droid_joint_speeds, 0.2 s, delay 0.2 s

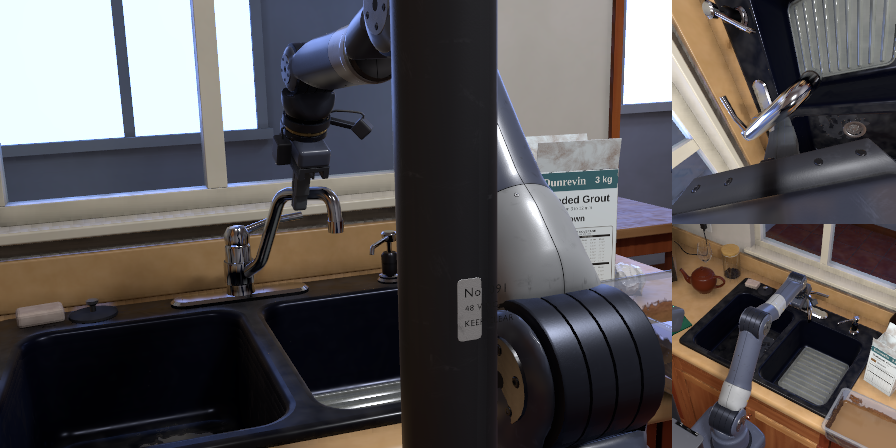R joints -4 43 52 -1 61 -88, 710 48 1121, 41 2 -91, -91 -3 -41, 0. Torso joints 537. Camera -403 313 1323, 94 -27 -21, -29 -96 -4

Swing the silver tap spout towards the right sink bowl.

[0.00, 0.01, -0.01, 0.00, 0.01, 0.00, 1.00, 0.000]
